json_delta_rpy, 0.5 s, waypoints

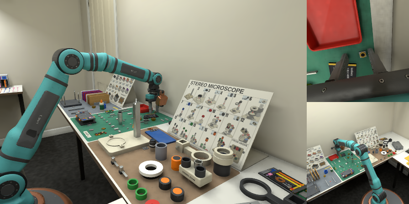R 743 -503 795, 0 1 -100, 76 -65 -1, 45. Base. Camera -507 -795 1182, 94 22 -24, 23 -97 0

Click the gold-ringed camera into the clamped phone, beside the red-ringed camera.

{"arm": {"position": {"x": 0.2, "y": -0.3, "z": 0.4}, "rotation": {"roll": 0.1, "pitch": 0.1, "yaw": 0.0}, "grip": 0.22}, "base": {"forward": 0.0, "left": -0.3, "turn_left": 0.0}}
